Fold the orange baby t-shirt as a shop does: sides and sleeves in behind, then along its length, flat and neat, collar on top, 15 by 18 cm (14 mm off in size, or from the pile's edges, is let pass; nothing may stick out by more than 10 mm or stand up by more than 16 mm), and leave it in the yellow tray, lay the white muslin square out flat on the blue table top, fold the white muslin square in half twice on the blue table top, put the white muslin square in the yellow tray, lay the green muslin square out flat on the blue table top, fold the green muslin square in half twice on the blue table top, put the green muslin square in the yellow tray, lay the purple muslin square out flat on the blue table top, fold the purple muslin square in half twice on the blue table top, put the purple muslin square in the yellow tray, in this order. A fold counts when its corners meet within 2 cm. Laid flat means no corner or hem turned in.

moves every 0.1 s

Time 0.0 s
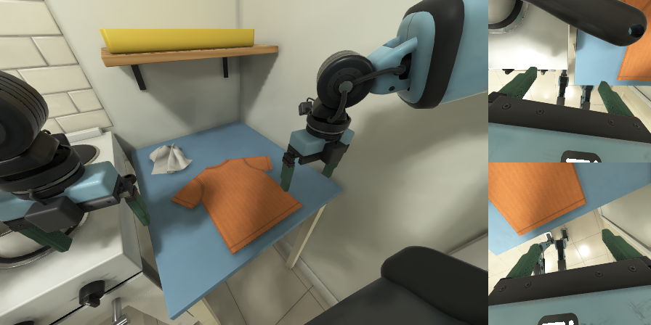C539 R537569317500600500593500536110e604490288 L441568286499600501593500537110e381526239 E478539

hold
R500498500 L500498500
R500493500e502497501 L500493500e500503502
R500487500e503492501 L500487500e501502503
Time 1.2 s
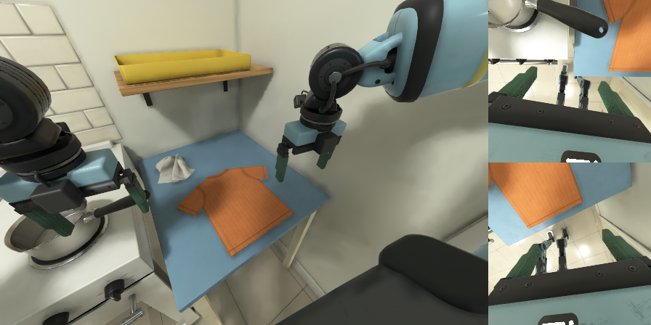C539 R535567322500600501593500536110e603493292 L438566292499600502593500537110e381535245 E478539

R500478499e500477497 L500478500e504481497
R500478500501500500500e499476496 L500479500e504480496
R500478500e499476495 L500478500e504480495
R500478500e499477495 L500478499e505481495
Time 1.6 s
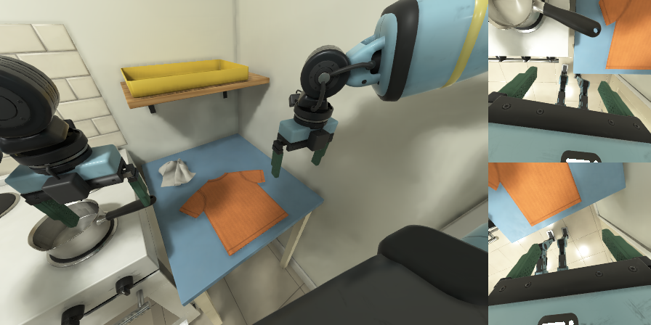C539 R533568328500600502593500536110e601495296 L436567297499600503593500537110e381538249 E478539

R500479500e498477495 L501479500e505481495
R500482500e498477495 L500482500e505482494
R500482499e498478495 L500482500e506482493
R500481500e498477494 L500481500e507482492
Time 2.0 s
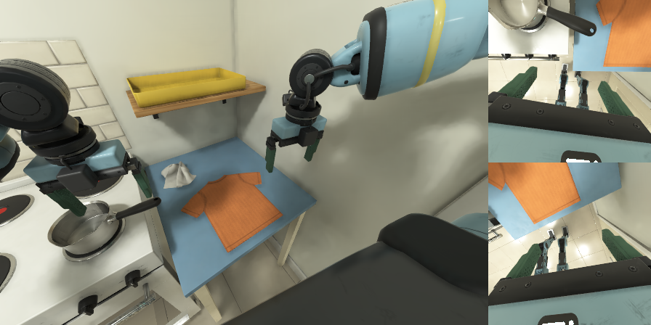C539 R530570333500600502593500536110e597494300 L434569303499600503593500537110e381539253 E478539

R500481500e496477493 L500482500e509483491
R500485500e494479493 L500485500e510485490
R500490501499500500500e493483494 L500491500499500500500e511488489
R500497501498500500500e493491498 L499498501498500499500e509498493
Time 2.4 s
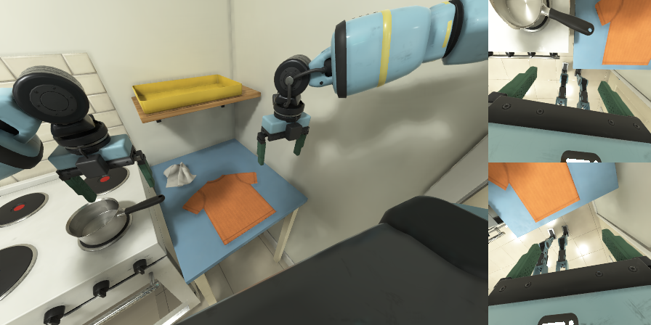C539 R526573344500600501593500536110e590496308 L430572314499600502593500537110e381543259 E478539

R500503502e496499501 L499503502e505506499
R500505501e499503503 L500505501
R500499500500500500500e500500500
Re500498498
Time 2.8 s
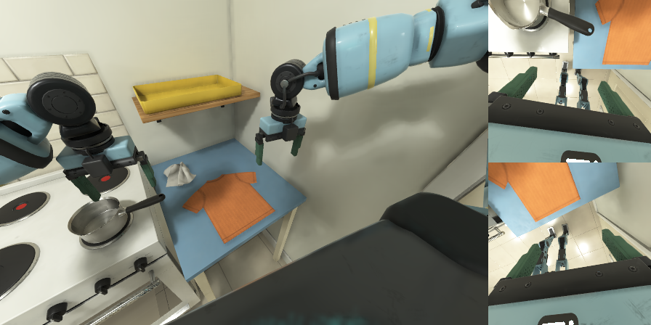C539 R525576347500600499593500537110e588497310 L429575316500600501593500537110e381546261 E478539

hold
L501501498500500500496
L504506496501499500500e497496497
L508512492501498501494e495492494
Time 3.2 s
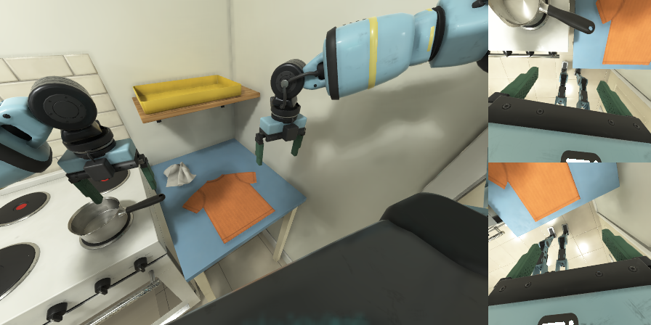C539 R525576347500600500593500537110e588496310 L430576315500600501593500538106e380545260 E478539

L511517488502498501500e495489493
L513521486502497501491e495496494
L515525484502497501500e497506497
L517529482502497501491
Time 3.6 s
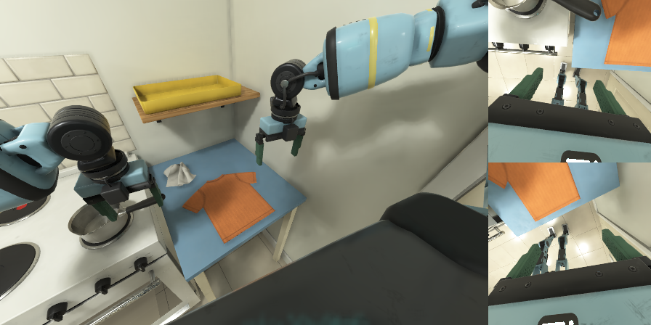C539 R525576347500600500593500536110e588497310 L435585310498600504591501541091e379544259 E478539

L518530481503496501500
R500499500 L519532479503496501491
L521533479503496501500
L521534479503496502491
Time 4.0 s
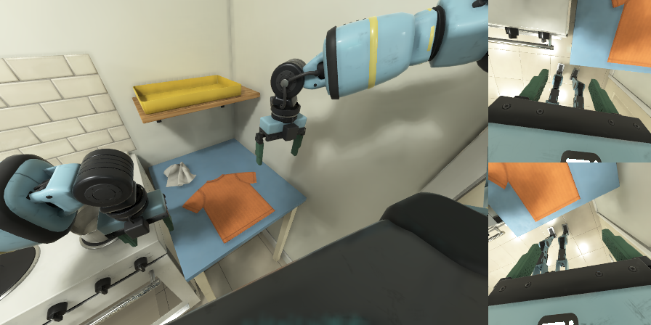C539 R525575347500600500593500536110e588496310 L444601300495600508588500547066e379552259 E478539

L520533479503496502500
L519532480502496501491
L518530481502496501500
L517528482503496501494e511516508
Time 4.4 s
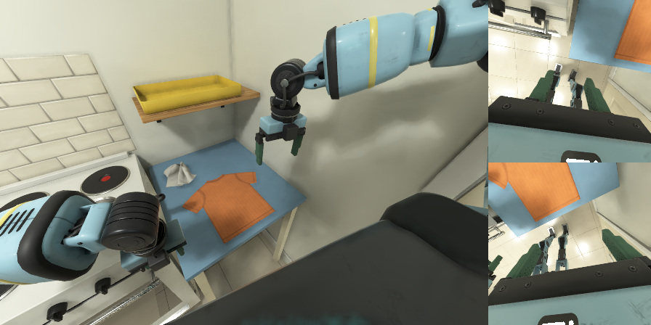C539 R525575347500600500593500536110e588496310 L452615292492599512585501553049e383560262 E478539

L516525484503497501500e510514507
L514523486502498501496
L511518488501498501500
L508514491501498501500
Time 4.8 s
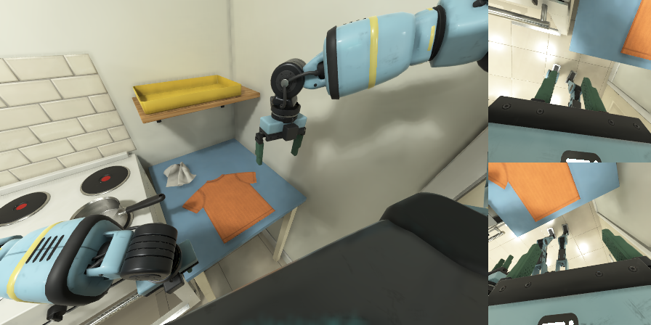C539 R525575347500600500593500536110e588496310 L457624286490599514583500556045e387566264 E478539

L504507496
hold
hold
B500501500
B499506500
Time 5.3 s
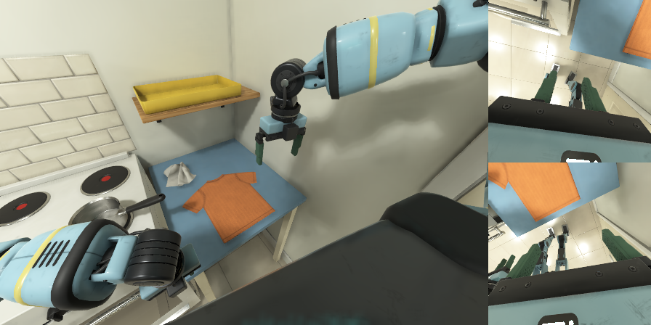C539 R525575347500600500593500536110e588496310 L458625285490598514583500556045e388568265 E478539

B497514500
B495522501
B494528501
B494530501
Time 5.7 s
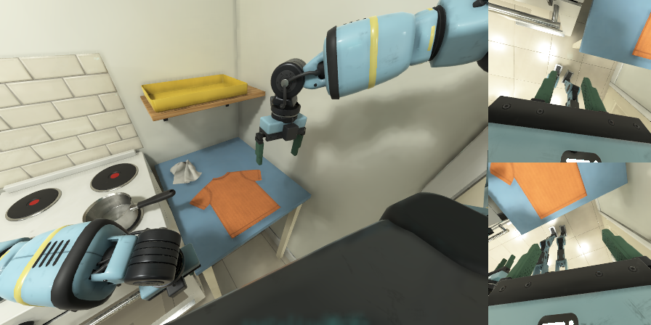C539 R525575347500600500593500537110e590496311 L458625286490598514583500556045e390568266 E478539

B494529500
B495524500
B497518500
B498509500
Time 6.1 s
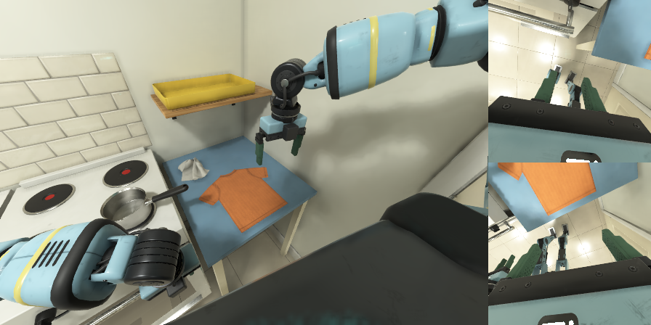C539 R525575347500600500593500536110e589496311 L458625286490598515583500556045e389568265 E478539

hold
hold
hold
hold
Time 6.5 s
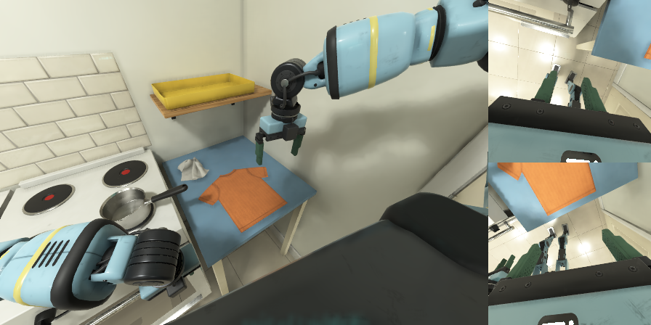C539 R525575347500600500593500536110e588496310 L458625285490598514583500556045e388568264 E478539

hold
hold
hold
hold
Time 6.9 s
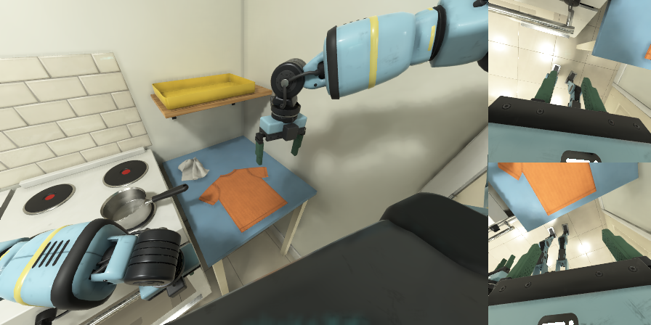C539 R525575347500600500593500536110e588496310 L458625286490598515583500556045e388568265 E478539

hold
R502500501
R505501504501500501500
R509502507502501502500
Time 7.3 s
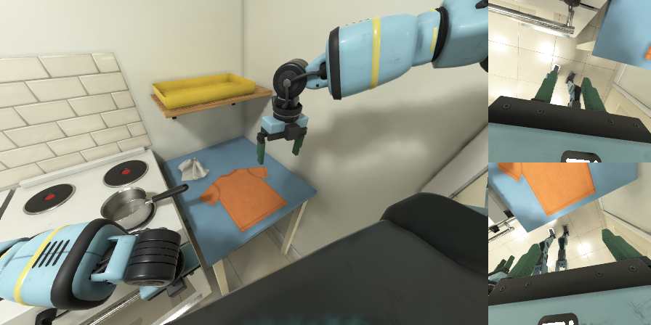C539 R526576348499600501593501536110e590497310 L458625286490598515583500556045e388568265 E478539

R512502508503501502500
R515503510504501503500e519509497
R517504512505501503500e523512496
R520506513505501504500e526514495
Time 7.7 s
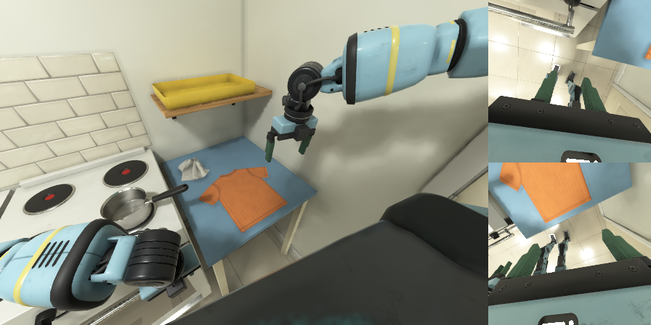C539 R533577352495600507594503535110e597500308 L458625285490598514583500556045e388568265 E478539

R522506513506501504500e527516493
R524509513506501505500e529520493
R525511514507501505500e531522491
R526513513508501506500e531526490
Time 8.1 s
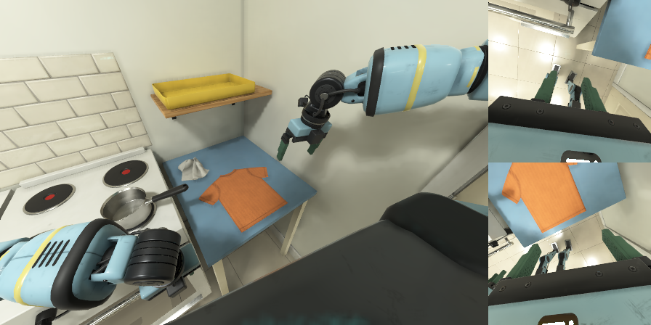C539 R542580357488598515594506534110e609509305 L458625286490598514583500556045e388568265 E478539

R525514512508501506500e532529487
R523516510508501506500e530531487
R521518509508501506500e530536485
R519519508509500507500e528540484
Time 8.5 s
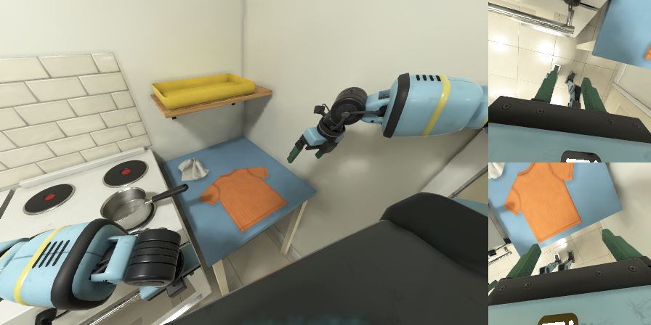C539 R553588362478593528593512534110e622522300 L458625285490598514583500556045e388568265 E478539

R516520506509500508500
R512521504509500508500
R507521502510500507500
R503521501510499507500
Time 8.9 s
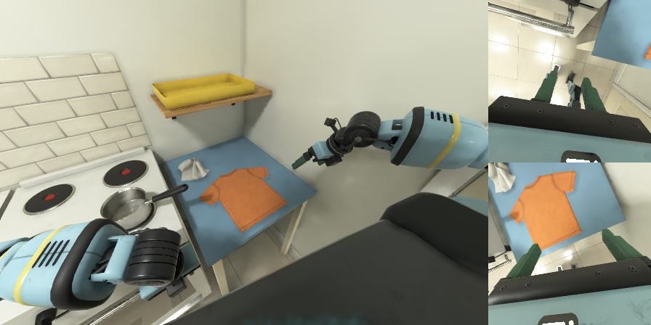C539 R557597364467585541591517537110e632541292 L458625286490598515583500556045e388568265 E478539

R500521501510498507500
R499522500510498506500e506549481
R497523498511497504500e503550480
R494522497512496502500e499549480
